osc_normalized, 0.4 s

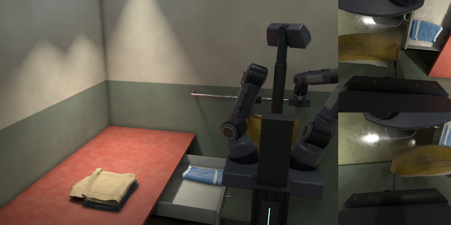R 297 -127 1146, 14 0 -99, 0 100 0, 3. L 298 130 1146, 14 0 -99, 0 100 0, 4. Base. Camera -1594 63 1768, 91 27 -32, 28 -96 -2

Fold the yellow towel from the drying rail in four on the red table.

[-0.006, -0.001, -0.014, 0.001, 0.004, 0.000, 0.99, -0.006, 0.005, -0.014, 0.002, 0.014, 0.000, 0.94, 0.000, 0.000, 0.000]
